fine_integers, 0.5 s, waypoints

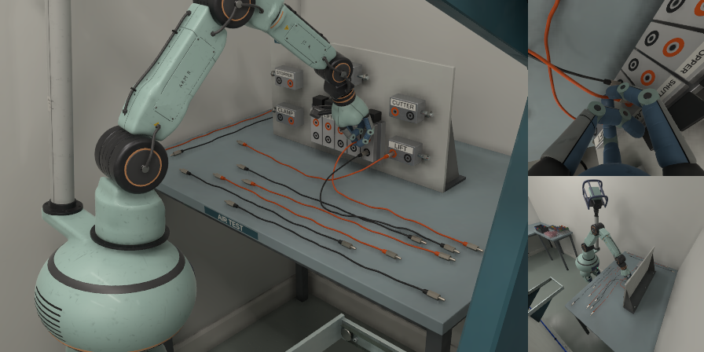R 607 -68 105, 44 1 -90, 90 3 44, 19, tips 0 28 100, 7 -11 138, -6 -11 138. Base. Camera -644 -1115 778, 59 68 -43, 74 -67 -4
60713,-6818,10533,19394,20021,4549,1907,0,2776,10037,691,-1077,13795,-567,-1062,13795,0,0,0

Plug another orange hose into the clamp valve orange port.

59182,-6841,10471,19370,19982,4576,1449,0,2776,9935,-700,-356,13413,821,-142,13405,18,2,1
